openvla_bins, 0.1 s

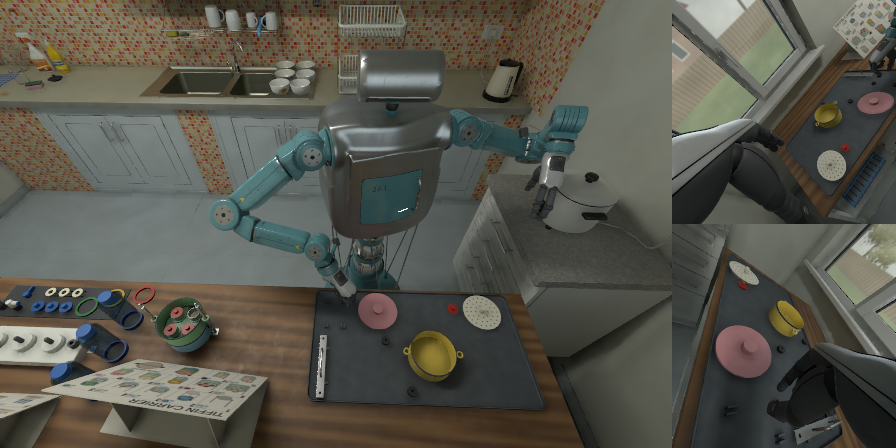R 25 246 985, -4 68 73, 73 52 -45, 7, tips 15 31 124, 16 63 125, 6 43 74. L 555 -65 850, 1 67 74, 24 -72 65, 96, tips 15 12 123, 21 -106 124, 4 -106 125. Base. Camera 991, 0 -67 -74

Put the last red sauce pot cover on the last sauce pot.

147 129 129 128 124 123 19 128 128 128 128 128 128 128 128 128 128 128 128 128 128 128 255 128 128 128 128 128 128 128 128 128 128 128 128
